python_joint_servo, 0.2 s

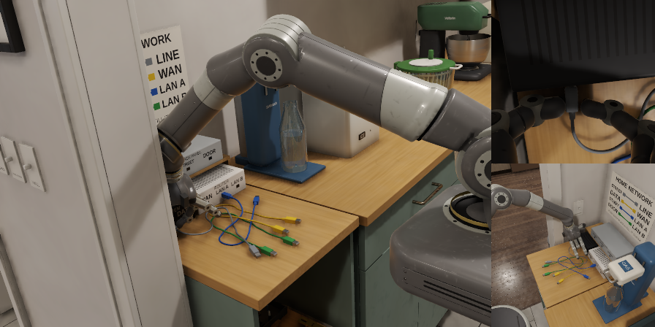R joints -26 58 -18 73 0 43 93, 783 157 24, 26 -6 -96, -9 -100 4, 17, tips 0 -21 158, 30 118 162, 0 19 159, -30 121 160. Torso joints 847. Base. Camera -203 773 662, 68 -62 -38, -70 -71 -10
arm.servo_j([-0.446, 1.013, -0.308, 1.275, 0.005, 0.750, 1.620])
arm.gripper.move(0.017)
arm.move_thumb(0.000, -0.021, 0.158)
arm.move_index(0.030, 0.118, 0.162)
arm.move_middle(0.000, 0.019, 0.159)
arm.move_ring(-0.030, 0.121, 0.160)
torso.move(0.847)
base.move(0.000, 0.000, 0.000)

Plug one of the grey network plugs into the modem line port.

arm.servo_j([-0.453, 0.959, -0.289, 1.405, 0.030, 0.594, 1.610])
arm.gripper.move(0.020)
arm.move_thumb(0.000, -0.022, 0.158)
arm.move_index(0.030, 0.124, 0.157)
arm.move_middle(0.000, 0.021, 0.161)
arm.move_ring(-0.030, 0.125, 0.157)
